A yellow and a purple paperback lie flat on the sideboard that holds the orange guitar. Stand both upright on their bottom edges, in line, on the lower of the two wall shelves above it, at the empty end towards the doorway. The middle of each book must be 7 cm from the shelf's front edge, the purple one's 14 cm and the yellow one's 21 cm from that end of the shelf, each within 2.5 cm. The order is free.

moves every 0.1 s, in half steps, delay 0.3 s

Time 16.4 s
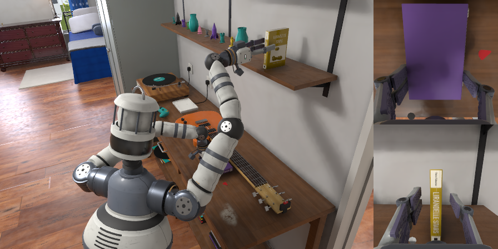C530 R574572518591490539539500408056e532620444 L516724520514599506538500407096e441655507

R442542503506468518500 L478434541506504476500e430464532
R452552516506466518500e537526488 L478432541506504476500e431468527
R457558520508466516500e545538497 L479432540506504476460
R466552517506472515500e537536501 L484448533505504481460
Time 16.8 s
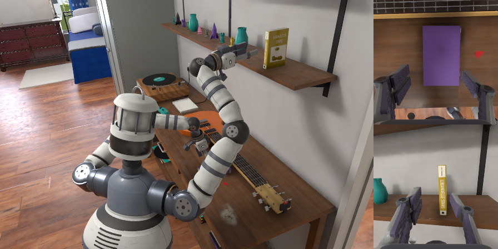C530 R554576512583495556556508418055e537620435 L512709527528595510535499406095e427645514

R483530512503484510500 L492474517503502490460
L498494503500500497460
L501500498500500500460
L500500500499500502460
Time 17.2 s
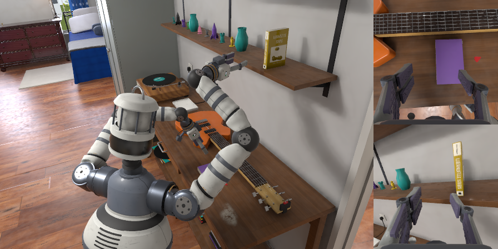C530 R547585515570499571570518431055e544626435 L508697534542590513532498405085e418641517

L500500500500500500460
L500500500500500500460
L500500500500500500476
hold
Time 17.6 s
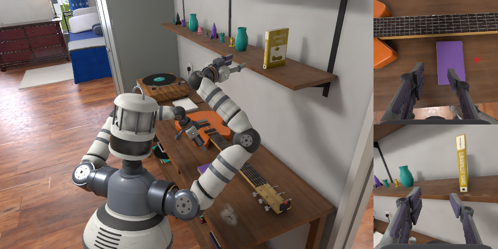C530 R546586516569500573571519433056e544626435 L508697534543589513532498405043e417641517

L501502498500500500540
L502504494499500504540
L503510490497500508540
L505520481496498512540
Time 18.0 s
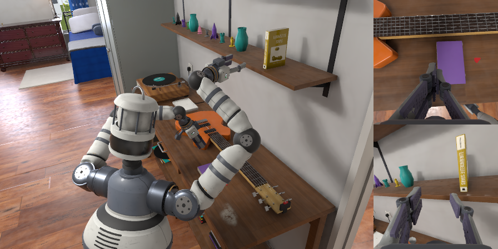C530 R546586516569500573571519433056e544626435 L508696534543589513532498405000e417641517

L507528475496498518540
L509532469496498522540
L511532466493498522540
L510534465493498522540
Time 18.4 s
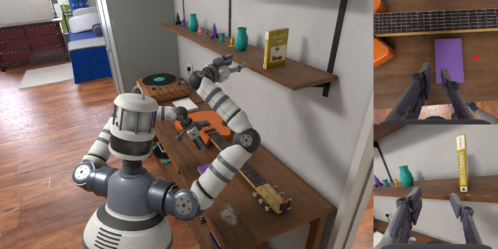C530 R546586516569500573571519433056e544626435 L509699532539592511533498405033e420641516

L510538467494498521536
L511548473495498519500
L510560480496498515500
L510572490498498509500
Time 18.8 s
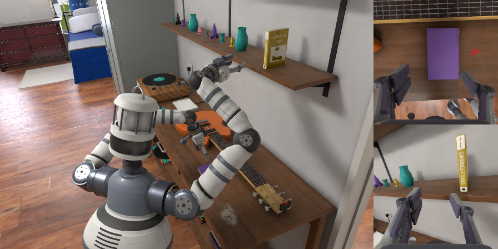C530 R546586516569500573571519433056e544626435 L511705525524597507534499406101e430644512

L511572499e519544502
L509552502
L504532501
hold
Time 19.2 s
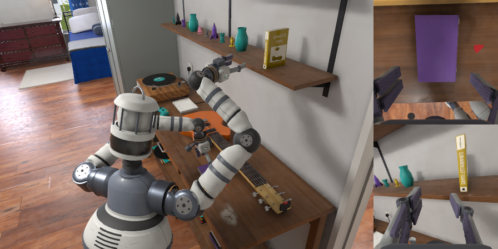C530 R546586516569500573571519433055e544626435 L513717521513599504535499406120e439651508

L500504500
L500500500
hold
hold
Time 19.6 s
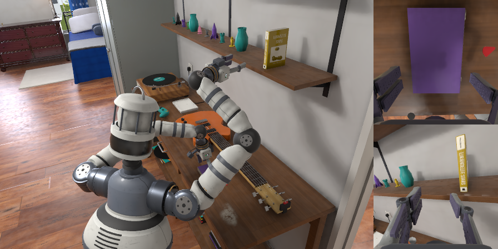C530 R546586516569500573571519433056e544626435 L514725521513599505536500407120e440656509

L503510500
L503524500500500500460
L504526498500500500460
L503514500500500500460
hold
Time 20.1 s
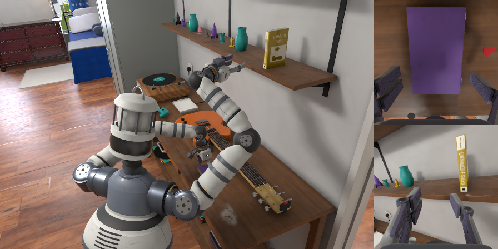C530 R546586516569500573571519433056e544626435 L514726521513599505536500407120e441656509

L500500500500500500460
L499500502500500500460
L500500500500500500490
L500500500500500500490
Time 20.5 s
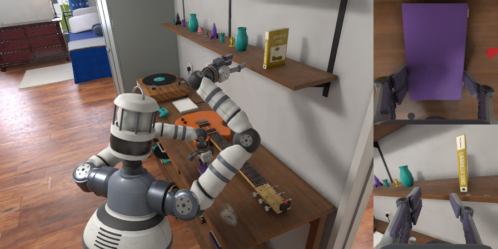C530 R546586516569500573571519433056e544626435 L515729521513599505535500407095e441658509

L500500500500500500490
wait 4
R493508502502496501500 L500488500
R488518506502490504500 L499472502
R477534510504480508500 L495448509502500494500
R469546514506474512500 L491428521505502486500
R461556518507468513500 L483414535507504478500e435446531
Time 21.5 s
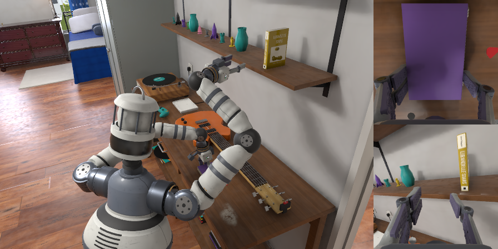C530 R545587516567500574573520434056e545627435 L515727521513599505535500406096e441658508

R456562521508466516500 L476404547508504471500e416446539
R456562521508464516500 L472402552507504468500e405452538
R456564521508464516500 L471404553509506466500
R455558518508464516500 L473398555510506465500
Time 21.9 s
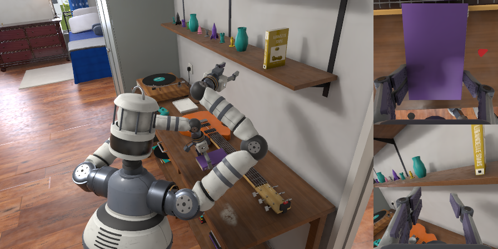C530 R539597519552501585582528450055e550632433 L512713526524597509534500406096e434649511

R457562520506466515500 L472406552509506466500
R457562520506464515500 L475404549509504466500
R455562518508464516500e526556490 L480402542509504466500e428496515
R455562518508464516500 L485396532509504466500
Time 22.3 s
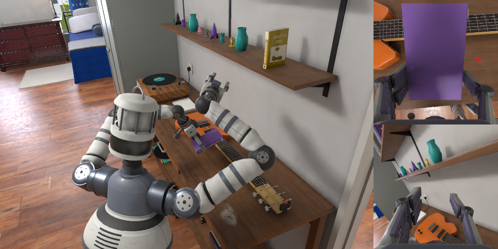C530 R530609523530500595587540472056e556641430 L506693537547587513530499405096e415640518

R454562520508464516500 L489390524509506466500
R458560518507464513500 L492386519510506465500
R461554515506468512500 L492388517511504466500
R471542511505476509500 L493394515510504467500
